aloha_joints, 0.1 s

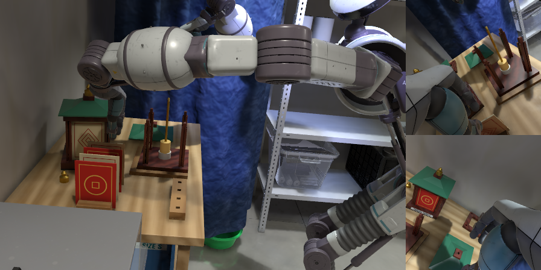R joints 106 23 -54 107 54 -100 48, 731 44 1130, 0 0 -100, 95 32 -1, 55, tips 21 20 153, 30 96 155, 6 96 155. L joints -36 118 52 72 143 -66 -78, 768 506 985, 0 0 -100, -33 94 0, 17, tips 22 -39 153, 30 -77 155, 6 -77 154. Torso joints 405. Base. Camera 232 1475 1410, 25 -90 -35, -95 -30 10
[-0.629, 2.052, 0.908, 1.260, 2.493, -1.155, -1.360, 0.15, 0.022, -0.039, 0.153, 0.030, -0.077, 0.155, 0.006, -0.077, 0.154, 1.848, 0.404, -0.944, 1.875, 0.941, -1.752, 0.839, 0.46, 0.021, 0.020, 0.153, 0.030, 0.096, 0.155, 0.006, 0.096, 0.155, 0.405, 0.000, 0.000, 0.000]

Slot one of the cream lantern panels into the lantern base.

[-0.636, 2.057, 0.909, 1.251, 2.494, -1.159, -1.371, 0.15, 0.021, -0.039, 0.153, 0.030, -0.077, 0.155, 0.006, -0.077, 0.154, 1.848, 0.405, -0.943, 1.876, 0.942, -1.752, 0.839, 0.46, 0.022, 0.021, 0.153, 0.030, 0.096, 0.155, 0.006, 0.096, 0.155, 0.405, 0.000, 0.000, 0.000]
